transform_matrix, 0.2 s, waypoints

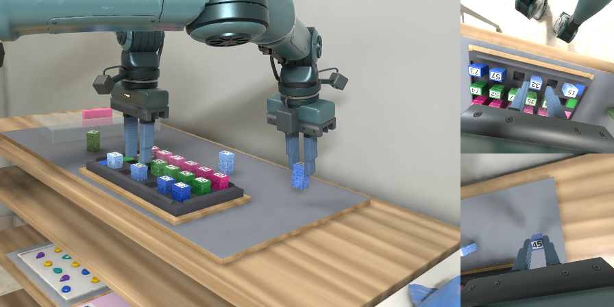R 627 -108 85, 20 5 -98, 27 -96 0, 24. L 386 55 80, 0 0 -100, -26 96 0, 34. Base. Camera 83 -792 358, 48 83 -29, 87 -49 6
right matrix: 0.941 0.274 0.197 0.627 0.269 -0.962 0.054 -0.108 0.205 0.003 -0.979 0.085; gripper: 0.024
left matrix: -0.965 -0.263 -0.001 0.386 -0.263 0.965 0.002 0.055 0.001 0.002 -1.000 0.080; gripper: 0.034
base: 0.000 0.000 0.000

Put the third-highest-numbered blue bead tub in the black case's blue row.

right matrix: 0.942 0.274 0.196 0.594 0.269 -0.962 0.053 -0.091 0.203 0.003 -0.979 0.118; gripper: 0.014
left matrix: -0.944 -0.330 -0.002 0.385 -0.330 0.944 0.002 0.088 0.001 0.002 -1.000 0.094
